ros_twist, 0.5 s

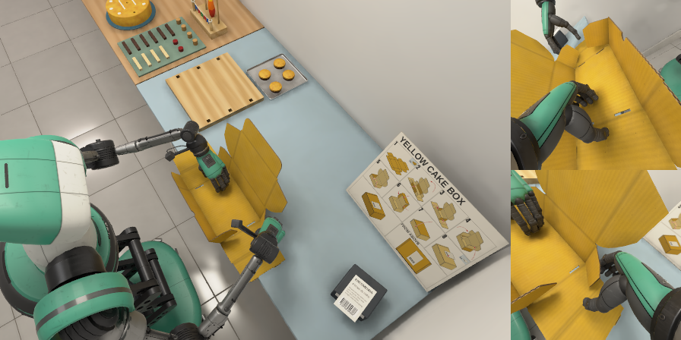R 524 -140 819, -21 20 -96, 88 47 -10, 63, tips 15 8 124, 20 87 125, 4 86 125, -13 86 121, -28 88 109. L 472 131 777, 0 0 -100, -22 98 0, 62, tips 15 -8 124, 21 -86 125, 4 -85 125, -12 -86 122, -27 -88 109. Base. Camera 330 -482 1965, 22 43 -88, 88 -47 -1

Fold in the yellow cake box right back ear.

right_twist: {linear: {x: -0.021, y: 0.120, z: 0.010}, angular: {x: -0.35, y: -0.25, z: -0.11}}
right_gripper: {position: 0.062}
right_thumb: {thumb_x: 0.000, thumb_y: 0.000, thumb_z: 0.000}
right_index: {index_x: 0.000, index_y: 0.000, index_z: 0.000}
right_middle: {middle_x: 0.000, middle_y: 0.000, middle_z: 0.000}
right_ring: {ring_x: 0.000, ring_y: 0.000, ring_z: 0.000}
right_little: {little_x: 0.000, little_y: 0.000, little_z: 0.000}
left_twist: {linear: {x: 0.000, y: 0.000, z: 0.000}, angular: {x: 0.00, y: 0.00, z: 0.00}}
left_gripper: {position: 0.064}
left_thumb: {thumb_x: 0.000, thumb_y: 0.000, thumb_z: 0.000}
left_index: {index_x: -0.002, index_y: 0.000, index_z: -0.001}
left_middle: {middle_x: -0.002, middle_y: -0.002, middle_z: 0.002}
left_ring: {ring_x: 0.000, ring_y: 0.000, ring_z: 0.000}
left_little: {little_x: 0.000, little_y: 0.000, little_z: 0.000}
cmd_vel: {linear: {x: 0.000, y: 0.000}, angular: {z: 0.000}}
